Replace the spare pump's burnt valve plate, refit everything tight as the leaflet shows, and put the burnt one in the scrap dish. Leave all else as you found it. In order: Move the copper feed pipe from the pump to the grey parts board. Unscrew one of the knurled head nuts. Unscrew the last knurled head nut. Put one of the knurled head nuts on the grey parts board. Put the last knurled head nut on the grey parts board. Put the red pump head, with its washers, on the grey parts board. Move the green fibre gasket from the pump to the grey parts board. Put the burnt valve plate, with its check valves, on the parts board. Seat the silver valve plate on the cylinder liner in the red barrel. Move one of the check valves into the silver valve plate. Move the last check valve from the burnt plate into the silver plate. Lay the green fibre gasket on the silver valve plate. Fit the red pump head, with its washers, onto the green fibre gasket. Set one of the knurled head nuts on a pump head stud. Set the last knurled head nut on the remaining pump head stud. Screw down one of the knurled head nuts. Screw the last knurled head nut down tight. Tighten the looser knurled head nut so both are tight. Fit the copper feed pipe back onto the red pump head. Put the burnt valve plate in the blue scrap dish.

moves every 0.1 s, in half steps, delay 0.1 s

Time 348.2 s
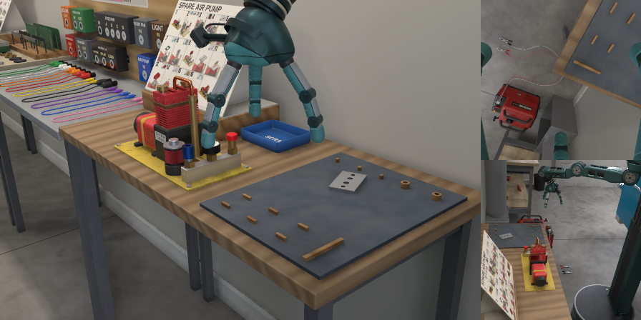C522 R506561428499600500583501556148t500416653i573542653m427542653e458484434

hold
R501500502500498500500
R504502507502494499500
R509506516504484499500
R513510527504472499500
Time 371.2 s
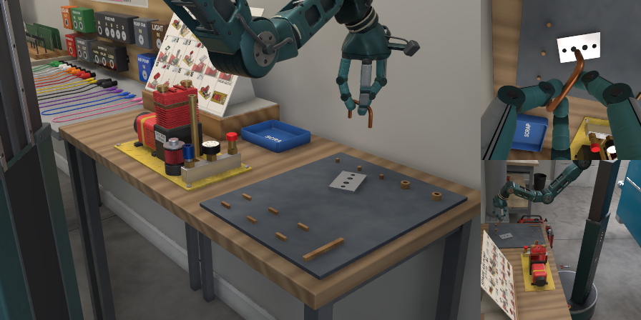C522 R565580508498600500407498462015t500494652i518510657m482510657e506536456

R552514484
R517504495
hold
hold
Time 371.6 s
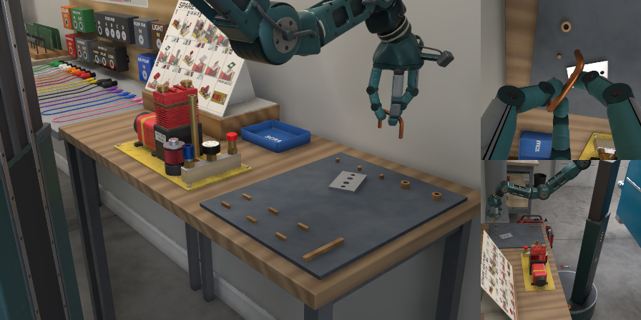C522 R575582505498600500406498465015t500494652i518510657m482510657e509533455

hold
hold
hold
R501500502
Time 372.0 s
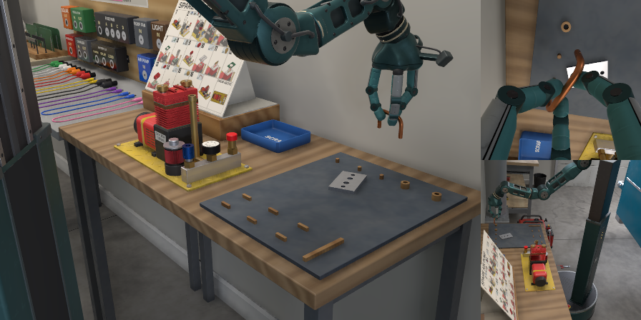C522 R574582505499600500406499465015t500494652i518510657m482510657e509533455

hold
hold
R500500500
hold
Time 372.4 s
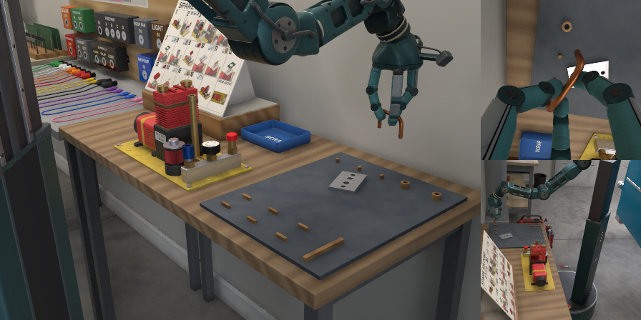C522 R574582505499600500406499465015t500494652i518510657m482510657e509533456

R500504500
R500518500e500518500
R499534498e500536500
R499546498e499544498
R500550500e499542498
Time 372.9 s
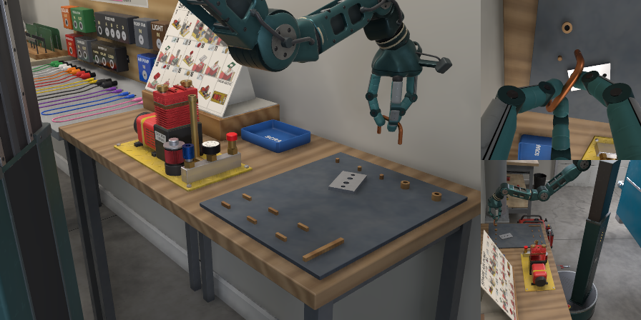C522 R574588505499600500406499465015t500494652i518510657m482510657e509539455

R500546500e500540500
R500536500e502538499
R500524500e503536501
Re503522501
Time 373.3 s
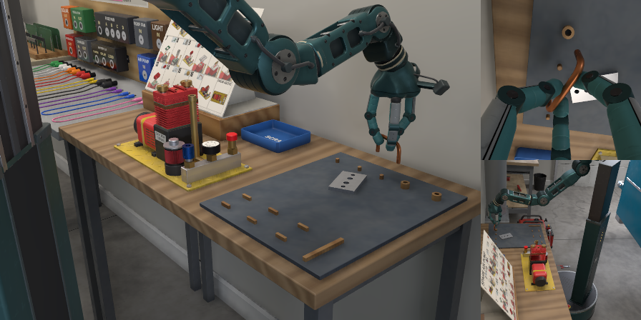C522 R574597505498600500406498465015t500494652i518510657m482510657e509548455

hold
hold
R500502500
hold
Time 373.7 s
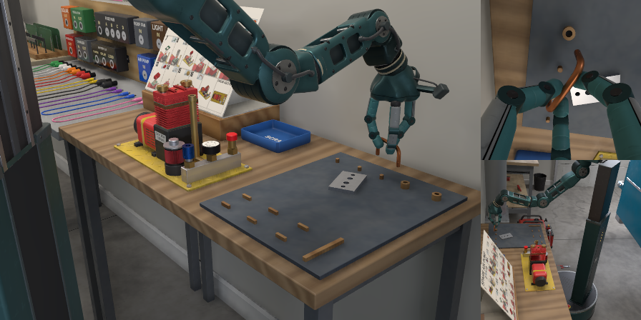C522 R574598505499600500406499465015t500494652i518510657m482510657e509548456

R504506499
R514522498
R520534496499500498500
R518532497
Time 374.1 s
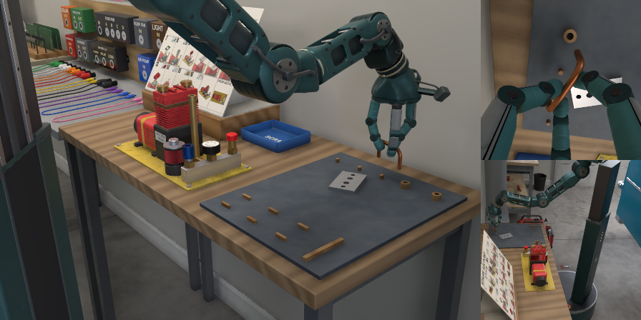C522 R576601505499600500406499465015t500494652i518510657m482510657e511547456

R512524498499500498500
R506514500
R500508500
R500506500
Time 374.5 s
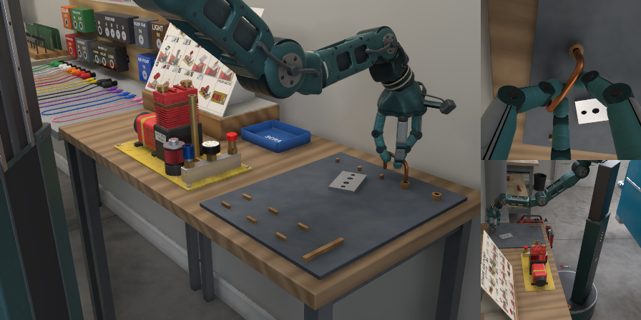C522 R579606504500600499406499465015t500494652i518510657m482510657e512546456

R500506500
R500504500
R500504500
R500506500
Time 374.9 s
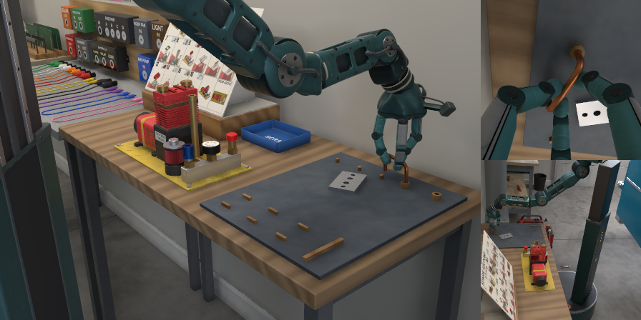C522 R579607504500600499406499465015t500494652i518510657m482510657e512546456

R500504500
hold
hold
R500504500
R500508500
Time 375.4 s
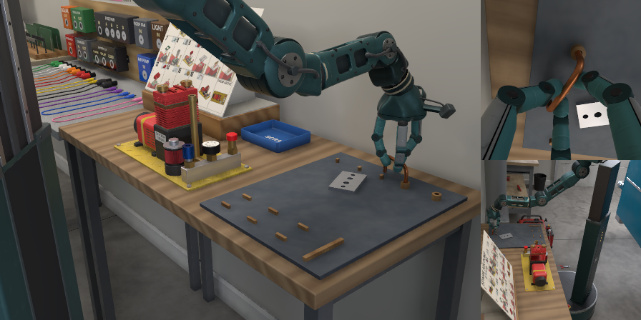C522 R579608504500600499406500465015t500494652i518510657m482510657e512546456

R500508500
R500506500
hold
hold
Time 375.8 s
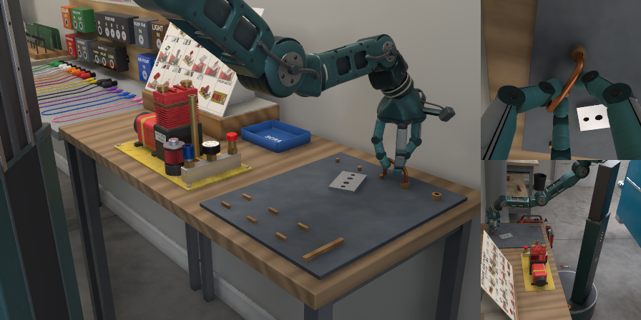C522 R579609504500600499406500465015t500494652i518510657m482510657e512546456

Rt500497499i510506501m490506501
Rt500491498i508505499m492505499
Rt500491498
Rt500489499i508505499m492504499
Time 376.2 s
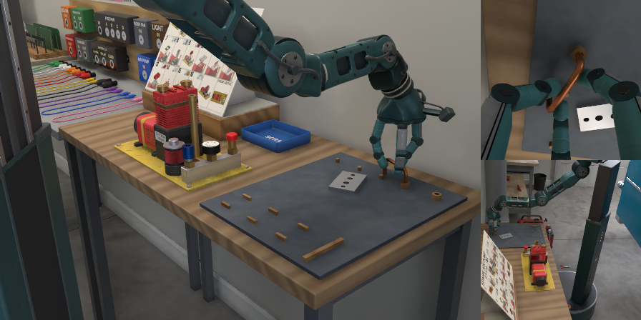C522 R579609504500600499406500465030t500487650i525514656m475514656e512546456

Rt500494502i504503499m496502499
Rt500498502i502501498m498501498
Rt500501502
Ri500500498m500500498
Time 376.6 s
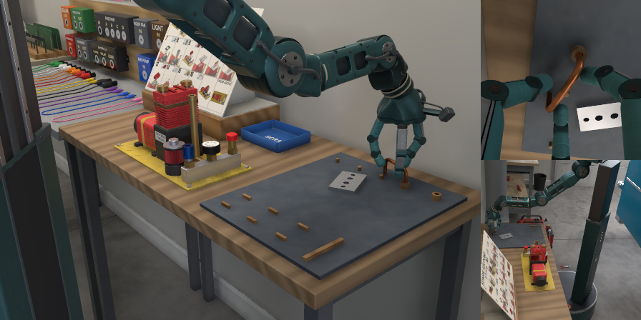C522 R579609504500600499406500465038t500482652i528516654m472516654e512546456

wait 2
R500496500
R500484500e500484500
R500468500e500468500
R500454500e499460498
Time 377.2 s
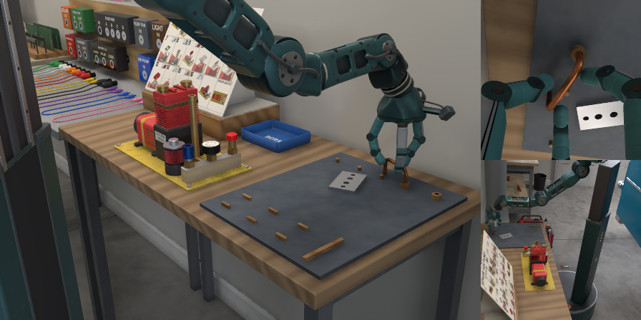C522 R579607504500600499406499465039t500482652i528516653m472516653e512543456

R497452499e497462499
R497456499e499460498
R500458500e500458500
R500460500e500458500
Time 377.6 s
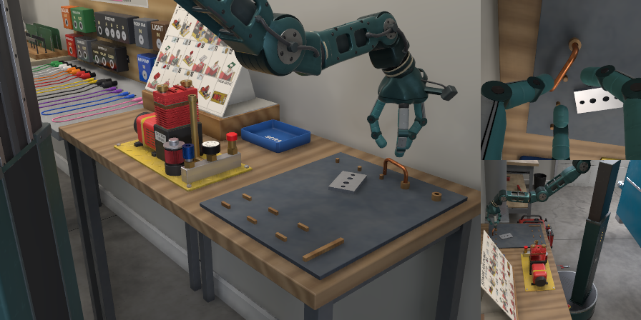C522 R578596504500600499406500465039t500482652i528516653m472516653e512534456

R500466500e500458500
R500480500e500466500
hold
hold
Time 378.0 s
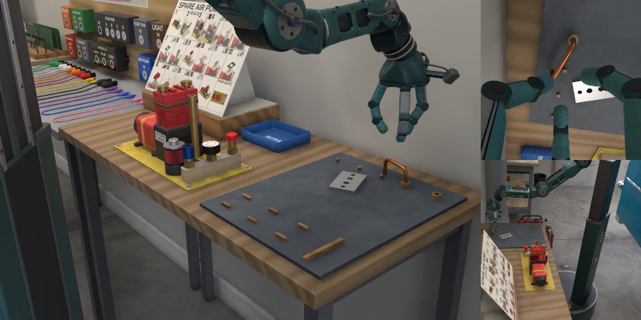C522 R578590504500600499406499465039t500482652i528516653m472516653e512527456

hold
hold
R494498502t500497501i497498500m503498500
R459488511500496500500t500487500i499499499m501499499
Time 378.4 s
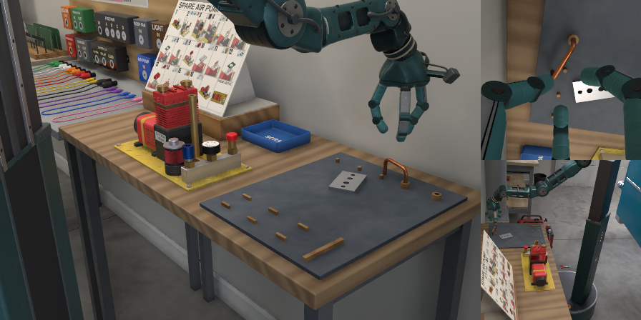C522 R578591504500600499406500465039t500482652i528516653m472516653e511528456

R421478521500494500500t500481500i504502499m496502499
R401472527500494500500t500480500i510506500m490506500
R400470527500492500500t500481500i514508500m486508500
R401472527500492500500t500482500i516509500m484509500
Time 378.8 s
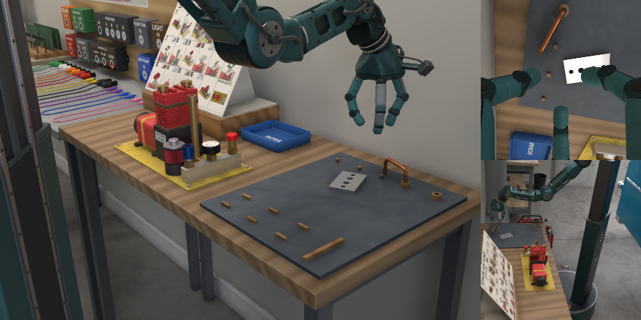C522 R562586509500600500408500461060t500461653i533519653m467519652e499537455

R402474529501492502500t500482500i516509500m484509500
R402474529499492503500t500482500i516509500m484509500
R402472529499492503500t500482500i516509500m484509500
R402472529501492502500t500482500i516509500m484509500
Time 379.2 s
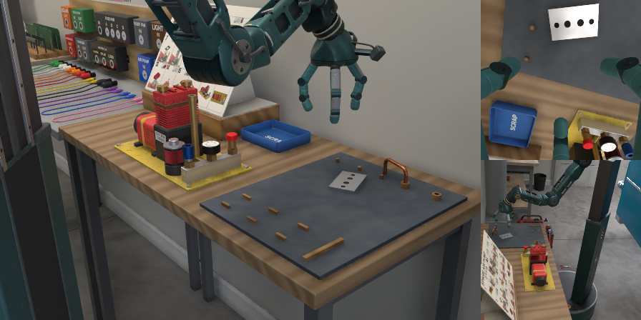C522 R541580515501600500410500456104t500438653i552530653m448530653e488542455

R401472527501492502500t500484500i516509500m484509500
R403472526498492501500t500489500i514508499m486508499
R403472526498492501500t500490499
R404474528501494502500t500495500
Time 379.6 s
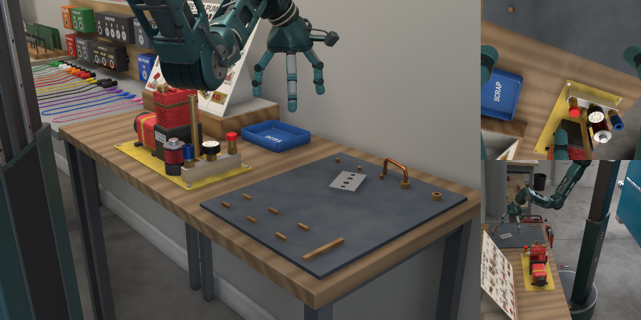C522 R519574522501600500413501450147t500419653i571541652m429541652e479543458

R402474529501494502500t500498500m499500500
R402476529498492501500
R402480529498492501500
R400486527501492502500
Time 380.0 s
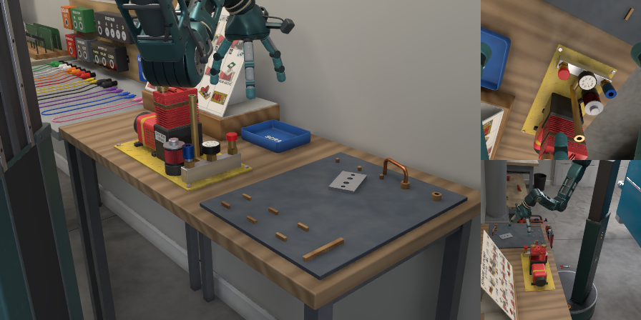C522 R498568528501600500416500446148t500416653i573542652m427542652e470542462

R401494527501492502500
R409508524501492502500
R421518523500494500500
R454516514500496500500
